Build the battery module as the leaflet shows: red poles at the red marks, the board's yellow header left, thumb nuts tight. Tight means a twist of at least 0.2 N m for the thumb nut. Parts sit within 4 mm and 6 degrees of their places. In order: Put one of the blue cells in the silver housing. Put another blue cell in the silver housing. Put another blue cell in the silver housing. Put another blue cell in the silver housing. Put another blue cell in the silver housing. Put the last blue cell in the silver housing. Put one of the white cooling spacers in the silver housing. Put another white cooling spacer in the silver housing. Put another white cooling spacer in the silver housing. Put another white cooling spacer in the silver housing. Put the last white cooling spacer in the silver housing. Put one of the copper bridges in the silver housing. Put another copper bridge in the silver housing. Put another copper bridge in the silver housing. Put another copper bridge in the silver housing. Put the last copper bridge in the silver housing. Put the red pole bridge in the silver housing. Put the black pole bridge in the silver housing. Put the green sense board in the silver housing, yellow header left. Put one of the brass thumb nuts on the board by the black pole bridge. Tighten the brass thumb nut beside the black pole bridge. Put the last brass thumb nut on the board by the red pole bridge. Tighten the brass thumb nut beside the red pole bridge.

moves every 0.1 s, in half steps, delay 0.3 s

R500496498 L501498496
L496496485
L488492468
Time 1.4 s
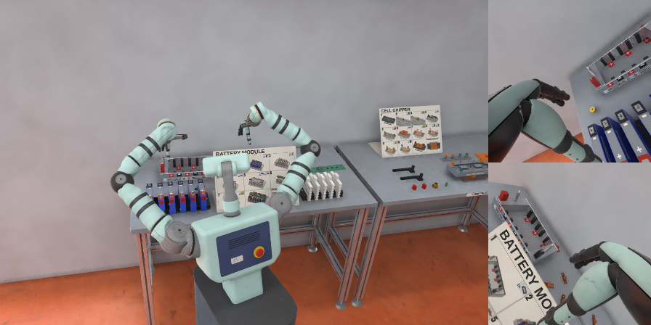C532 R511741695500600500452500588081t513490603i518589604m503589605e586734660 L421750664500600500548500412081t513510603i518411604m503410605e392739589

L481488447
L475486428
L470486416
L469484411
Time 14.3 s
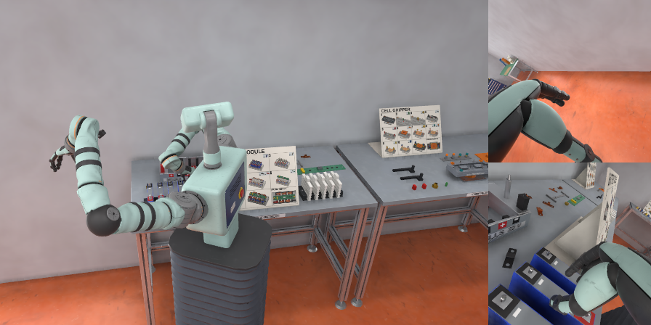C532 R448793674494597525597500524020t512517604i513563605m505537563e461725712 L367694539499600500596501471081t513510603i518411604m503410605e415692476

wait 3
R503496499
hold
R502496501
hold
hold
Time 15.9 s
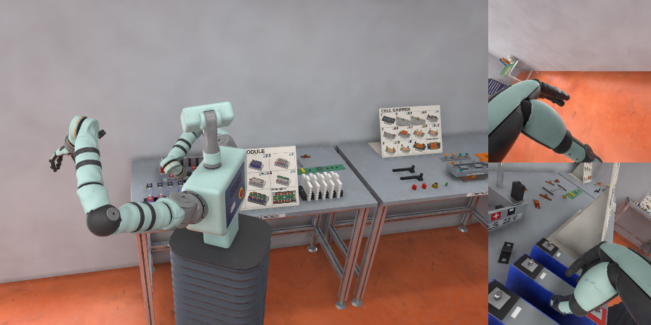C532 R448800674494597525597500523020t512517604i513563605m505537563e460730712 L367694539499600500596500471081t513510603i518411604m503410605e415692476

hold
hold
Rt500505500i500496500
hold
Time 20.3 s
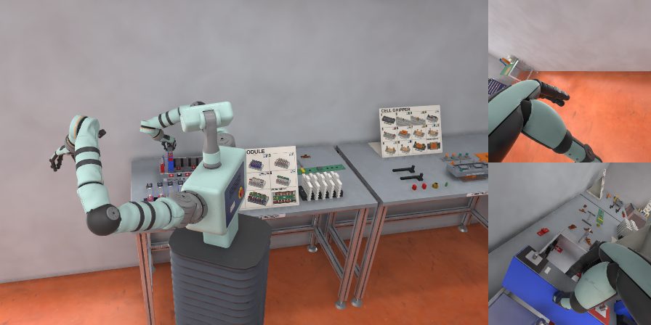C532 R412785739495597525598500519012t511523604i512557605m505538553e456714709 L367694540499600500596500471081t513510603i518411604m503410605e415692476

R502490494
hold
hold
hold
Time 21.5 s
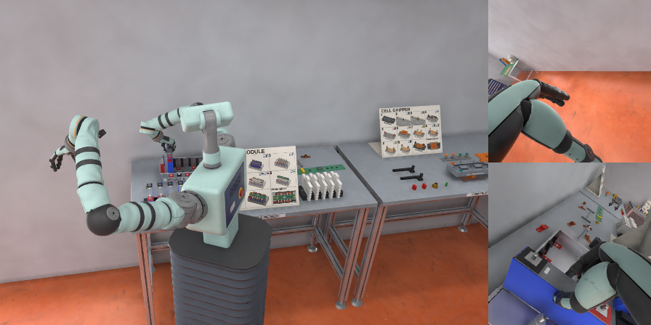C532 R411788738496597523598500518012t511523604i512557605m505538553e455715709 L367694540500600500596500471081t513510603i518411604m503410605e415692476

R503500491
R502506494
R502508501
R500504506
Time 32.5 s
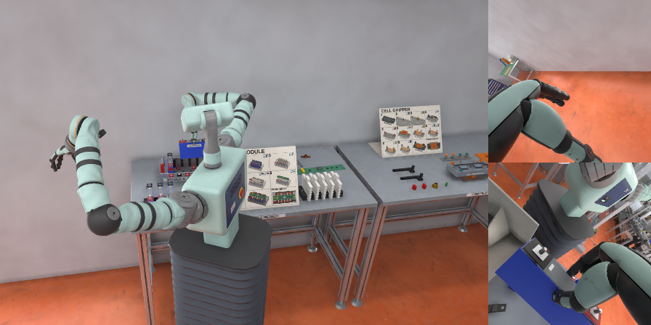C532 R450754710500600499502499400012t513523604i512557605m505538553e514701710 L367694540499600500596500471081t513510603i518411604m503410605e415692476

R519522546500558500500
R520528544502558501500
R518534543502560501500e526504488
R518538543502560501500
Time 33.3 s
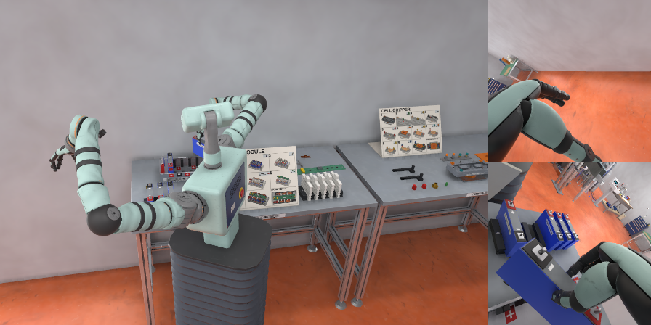C532 R459770733500600499421500438012t513523604i512557605m505538553e525700704 L367694540499600500596500471081t513510603i518411604m503410605e414692476

R518540543502540501500
R514530533503530499500
R511520523503520499500
R507506511
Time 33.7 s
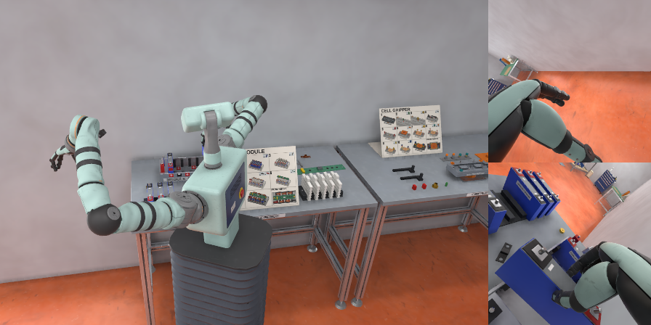C532 R463782745500600499404499472012t513523604i514557605m505538553e524702705 L367694540499600500596501471081t513510603i518411604m503410605e414692476

R503496499502502501500
R500490494
hold
hold
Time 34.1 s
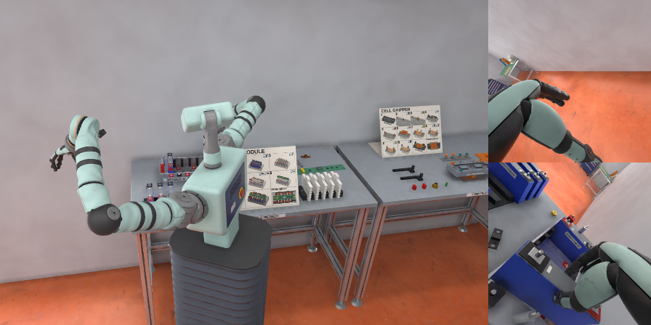C532 R465786749500600500402500481012t512523604i515557605m505538553e523702706 L367694540499600500596500471081t513510603i518411604m503410605e415692476

Rt504520493
R500490496
R500490494
R500490494
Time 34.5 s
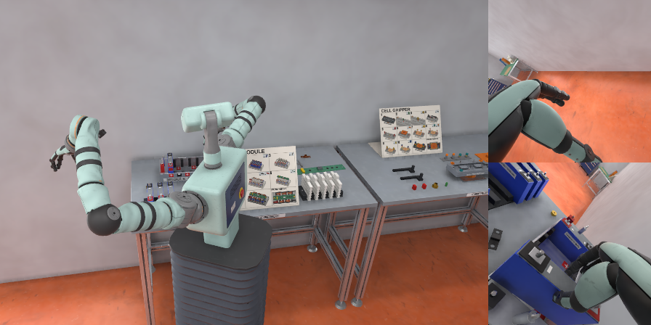C532 R465786748500600500402500481012t512523604i515557605m505538553e523702706 L367694540499600500596500471081t513510603i518411604m503410605e415692476

hold
hold
hold
R503494499501506503500
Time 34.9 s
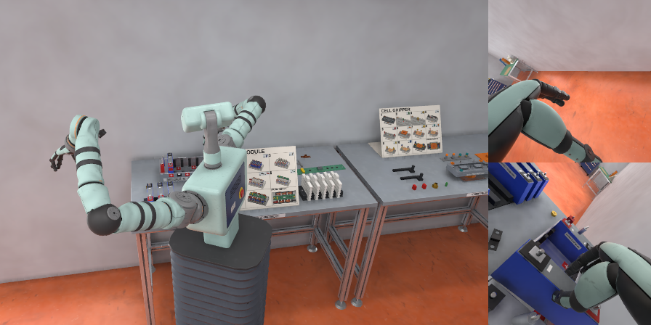C532 R464786748500600500402500481012t513523604i515557605m505538553e523702706 L367694540499600500596500471081t513510603i518411604m503410605e415692476

R504498501502514505500
R504502500503510503500
R503502497
R501500498t504520494i501480493
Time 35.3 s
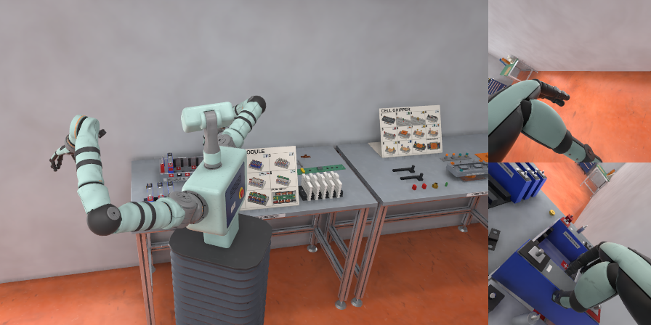C532 R464786749498600501401498486012t513523604i515557605m505538553e524702706 L367694540499600500596500471081t513510603i518411604m503410605e415692476

R501498503
R500496504
R500494504
R501500503
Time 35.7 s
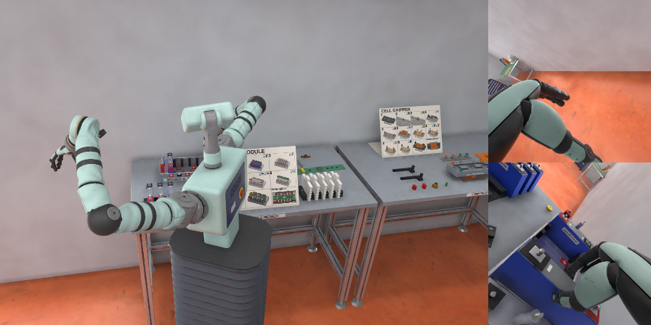C532 R465789749498600501401498487012t514523605i514557605m505538553e523703706 L367694540499600500596500471081t513510603i518411604m503410605e415692476

R501508498
R503508492
R505506487
hold
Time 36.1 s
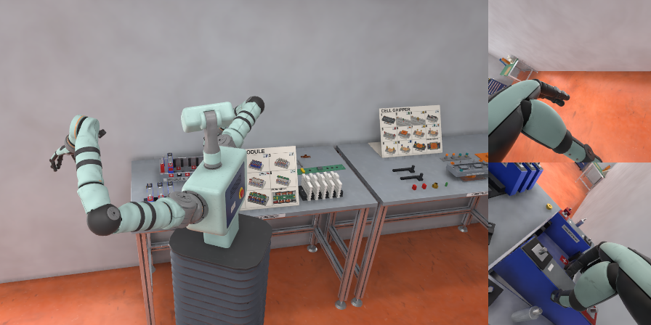C532 R464791750498600501401498487012t514523605i514557605m505538553e522704708 L367694540499600500596500471081t513510603i518411604m503410605e415692476

hold
R502494494
hold
R502492494
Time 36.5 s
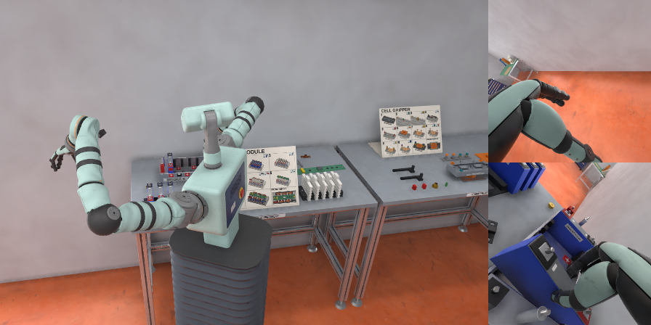C532 R465792749498600501401498487012t514523605i514557605m505538553e522704708 L367694540499600500596500471081t513510603i518411604m503410605e415692476

R502484494
R501476496
R501470496
R503468497e515498493
R503468497
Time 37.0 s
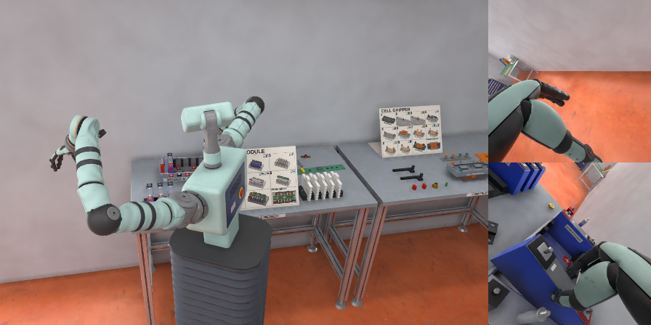C532 R465791749498600501401498487012t514523605i514557605m505538553e522703707 L367694540499600500596500471081t513510603i518411604m503410605e415692476

R501470496
R501480496
R501486498
hold
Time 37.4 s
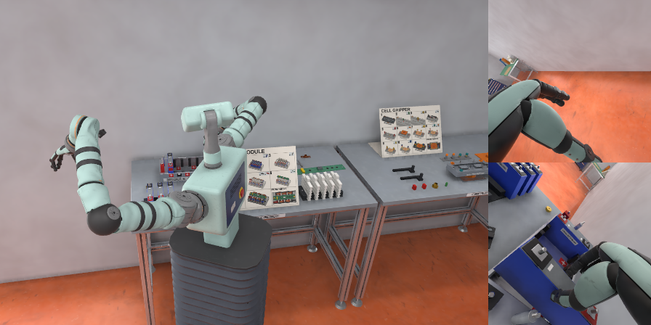C532 R465786749498600501401498487012t515523605i514557605m505538553e525702705 L367694540499600500596501471081t513510603i518411604m503410605e415692476

Rt500520493
hold
R502488494500494500500
R501488492501486498500
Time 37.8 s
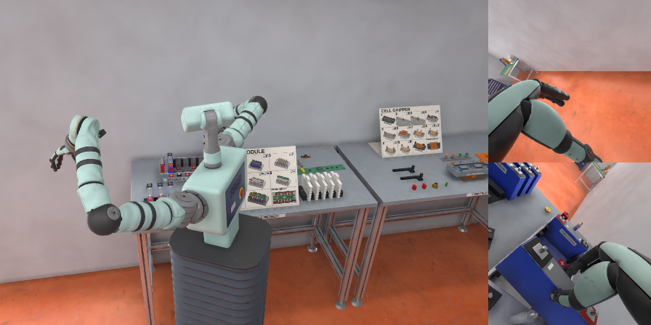C532 R465785749498600501401498487012t516523605i514557605m505538553e525702705 L367694540500600500596500471081t513510603i518411604m503410605e415692476

R501488492501484498500
R500488494501486498500
R500488494501492498500
hold
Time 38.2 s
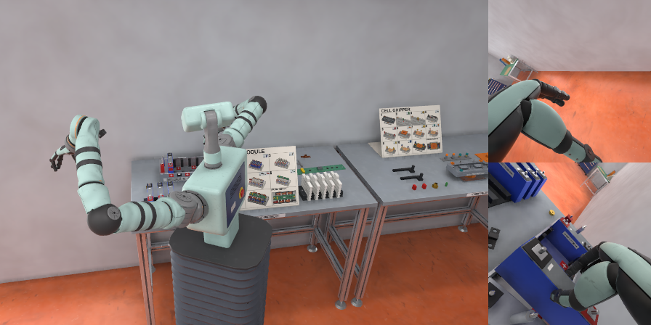C532 R465785748499600502402499479012t515523605i514557605m505538553e524702706 L367694540499600500596501471081t513510603i518411604m503410605e415692476

hold
hold
hold
R501498496
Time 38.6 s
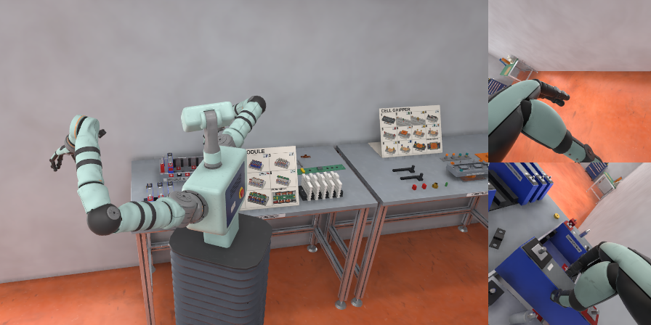C532 R465785748500600502403500476012t515523605i514557605m505538553e524702706 L367694540499600500596500471081t513510603i518411604m503410605e415692476

R501504498500504500500
R501504498
R503504499
R503502499
